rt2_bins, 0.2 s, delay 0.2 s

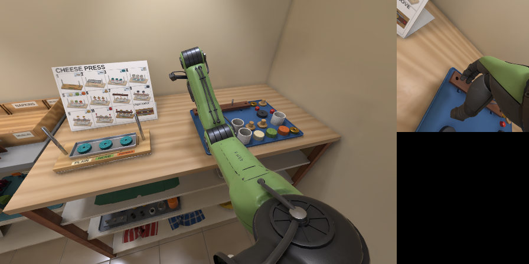R 612 -424 996, -22 -12 -97, 88 -46 -14, 67, tips 15 5 124, 24 88 126, 6 88 125, -10 41 66. Base. Head -38 41. Camera 117 -52 1352, 59 -46 -66, -61 -79 0

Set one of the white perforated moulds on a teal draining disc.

0 105 91 129 123 131 101 76 128 128 128 128 128 128 128 128 128 128 128 128 128 128 128 128 128
